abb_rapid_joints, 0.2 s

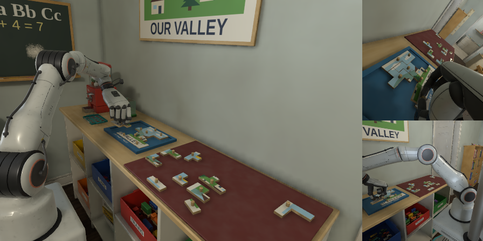R joints -49 40 65 -71 124 89, 541 371 59, 1 -1 -100, 14 -99 1, 0, tips 25 52 154, 26 79 156, 9 64 90, -15 61 80, -32 60 72. Torso joints 355. Base. Camera 50 -639 479, 63 70 -33, 75 -65 5
MoveAbsJ [-48.8,40.2,65.0,-71.5,124.1,89.3], vmax, fine, tool0;
g_MoveTo 0.0;
Set_thumb [24.7,51.6,154.0];
Set_index [26.2,79.4,156.2];
Set_middle [9.2,63.6,89.5];
Set_ring [-14.7,61.0,79.5];
Set_little [-31.6,59.6,72.4];
Set_torso [355.1];
Set_base [0.0,0.0,0.0];

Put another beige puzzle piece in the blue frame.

MoveAbsJ [-48.8,45.2,58.1,-72.5,130.9,89.2], vmax, fine, tool0;
Set_thumb [25.3,56.2,152.3];
Set_index [27.0,73.8,153.3];
Set_middle [9.2,63.6,90.0];
Set_ring [-14.1,60.6,79.5];
Set_little [-31.0,59.6,72.4];
Set_base [-0.1,0.0,0.0];
